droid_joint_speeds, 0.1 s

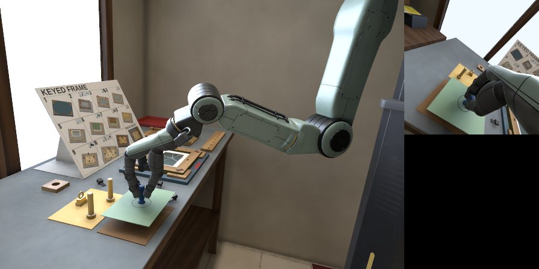R joints -79 1 109 -20 -75 32, 232 511 57, 3 4 -100, 70 72 5, 2, tips 20 44 149, 31 65 150, 8 67 150, -14 52 68. Torso joints 703. Base. Camera -338 679 374, 84 -47 -28, -47 -88 7

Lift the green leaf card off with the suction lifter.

[-0.08, -0.01, -0.25, -0.07, 0.21, 0.17, 1.00, 0.000, 0.000, 0.000, 0.000, 0.000, 0.000, 0.000, 0.000, 0.000, 0.000, 0.000, 0.000, 0.000, 0.000, 0.000, 0.00]
